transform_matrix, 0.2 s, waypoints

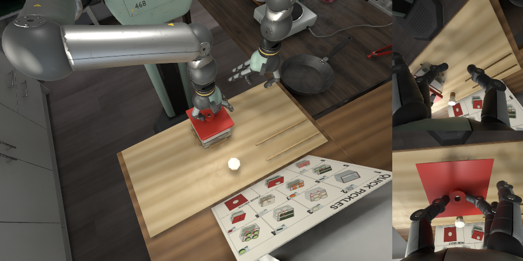R 445 8 146, -1 4 -100, -1 100 4, 30, tips 0 -25 144, 23 80 145, 0 23 146, -23 79 145. L 429 223 167, -1 0 -100, 71 70 -1, 38, tips 0 29 145, 23 -101 131, 0 -27 147, -23 -103 129. Base. Camera 777 -138 761, -43 11 -90, 44 89 -10
right matrix: -1.000 -0.006 -0.005 0.445 -0.007 0.999 0.039 0.008 0.005 0.039 -0.999 0.146; gripper: 0.030; thumb: 0.000 -0.025 0.144; index: 0.023 0.080 0.145; middle: 0.000 0.023 0.146; ring: -0.023 0.079 0.145
left matrix: -0.700 0.714 -0.013 0.429 0.714 0.700 -0.001 0.223 0.008 -0.010 -1.000 0.167; gripper: 0.038; thumb: 0.000 0.029 0.145; index: 0.023 -0.101 0.131; middle: 0.000 -0.027 0.147; ring: -0.023 -0.103 0.129
base: 0.000 0.000 0.000

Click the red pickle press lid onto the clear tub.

right matrix: -1.000 -0.015 -0.007 0.445 -0.015 0.999 0.038 0.008 0.006 0.038 -0.999 0.144; gripper: 0.016; thumb: 0.000 -0.012 0.141; middle: 0.000 0.004 0.140; ring: -0.023 0.078 0.145
left matrix: -0.700 0.714 -0.013 0.429 0.714 0.700 -0.001 0.223 0.009 -0.010 -1.000 0.167; thumb: 0.000 0.028 0.145; index: 0.023 -0.103 0.128; ring: -0.023 -0.102 0.130
